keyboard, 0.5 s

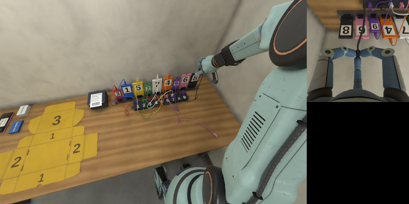R 281 466 565, -14 81 57, -94 -30 19, 11, tips 0 -14 132, 12 7 132, -12 6 132. Base. Camera 1509, 0 82 58, 100 0 0

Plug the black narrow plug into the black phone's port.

> x11 B 17 -52 0.1
